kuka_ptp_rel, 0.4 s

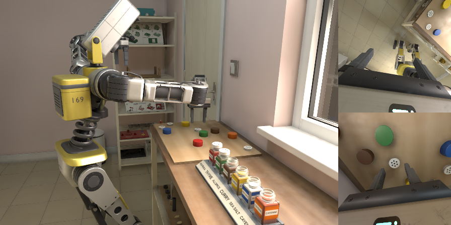R joints 82 22 -81 72 -99 93 -15, 532 -110 70, 0 1 -100, -90 44 1, 53. L joints 159 60 -114 114 -45 110 -125, 280 259 360, 0 0 -100, 0 -100 0, 110. Torso joints 410. Base. Camera -340 -1083 452, 56 79 -25, 82 -58 0

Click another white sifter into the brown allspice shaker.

R: PTP_REL {A1 -2.31, A2 -0.24, A3 -1.08, A4 -0.75, A5 -1.48, A6 -2.63, A7 -0.41}
